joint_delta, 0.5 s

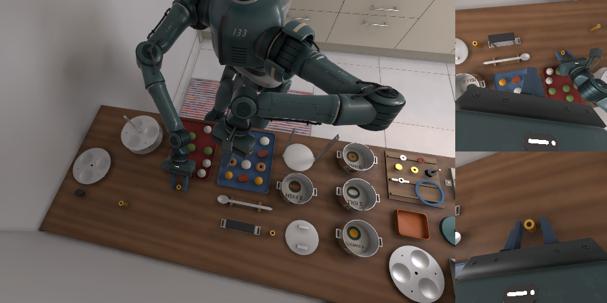R joints 89 -10 -121 61 -124 35 72, 603 159 27, 62 35 -70, 49 -87 0, 36. L joints 135 66 -119 125 -96 78 67, 449 290 245, 50 9 -86, 17 -99 0, 0. Torso joints 343. Base. Camera 568 455 833, -24 -29 -93, -67 74 -6

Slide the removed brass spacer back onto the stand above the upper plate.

R501500501501501501500476 B500500500
